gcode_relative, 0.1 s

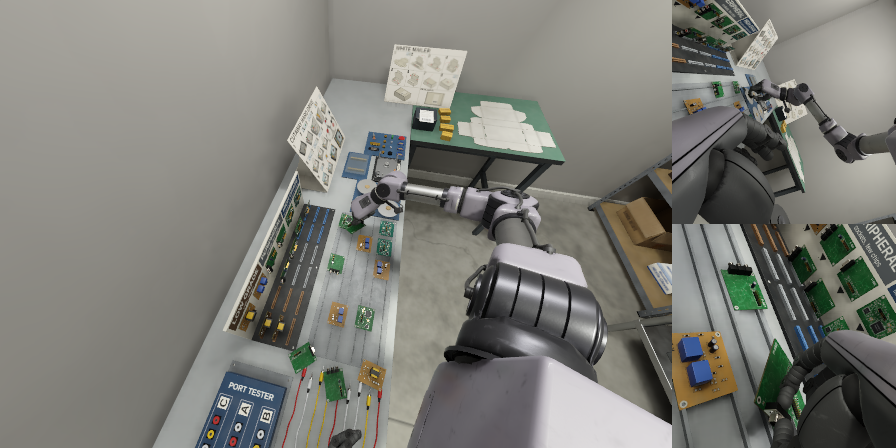R 386 -535 53, 12 -16 -98, 57 82 -6, 1, tips 15 34 108, 22 56 110, 5 45 63, -12 43 56, -28 40 51. L 65 53 235, -60 -77 22, -75 64 19, 96, tips 15 12 123, 26 -105 124, 5 -106 125, -16 -106 122, -40 -102 103. Base. Head -57 57. Camera 198 -59 805, 29 -46 -84, -84 -54 0

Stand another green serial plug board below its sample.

T1 G91 G1 X2.9 Y12.9 Z3.4 A0.3 B3.6 C-6.2 S0.3
